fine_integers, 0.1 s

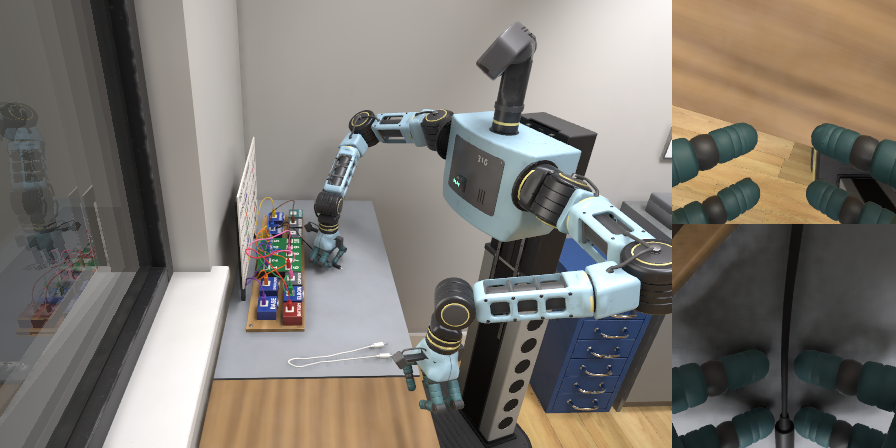R 378 -296 -10, 0 -1 -100, -85 -53 1, 12, tips 19 -15 107, 19 13 106, -19 13 106, -19 -13 106. L 435 379 135, 12 0 -99, 0 -100 0, 27, tips 19 22 109, 19 -21 109, -19 -22 109, -19 21 109. Base. Camera 839 910 854, -33 -81 -48, -93 35 4
37774,-29632,-982,27436,-15125,-12,1153,1857,-1495,10670,1857,1278,10573,-1857,1318,10599,-1857,-1327,10583,43455,37940,13530,-31358,-48,-1890,2678,1854,2158,10940,1857,-2140,10924,-1857,-2160,10877,-1857,2091,10897,0,0,0

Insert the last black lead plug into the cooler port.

37773,-29635,-1087,27443,-15139,9,1979,1857,-1765,10962,1857,1818,10929,-1857,1770,10938,-1857,-1772,10938,43464,37932,13524,-31351,-48,-1891,2686,1853,2225,10907,1857,-2142,10933,-1857,-2212,10893,-1857,2091,10904,-1,-2,1
